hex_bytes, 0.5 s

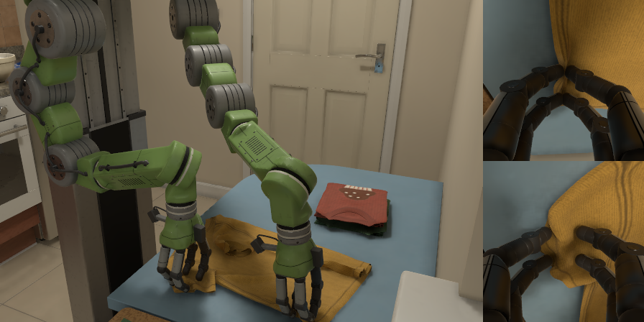R -117 557 766, 0 100 0, 55 0 84, 25, tips 18 -20 147, 18 21 146, -18 21 146, -18 -21 146. L 112 554 661, 13 99 -9, 54 0 84, 0, tips 18 8 147, 18 -7 148, -18 -5 147, -18 4 147. Base. Camera 574, 0 36 93, 100 0 0

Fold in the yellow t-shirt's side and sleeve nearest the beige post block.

802846804800800800F208008757F38007B27FE8007B47FF8008527FA800800800800800800FFF800800800800800800800800800800800800800800800
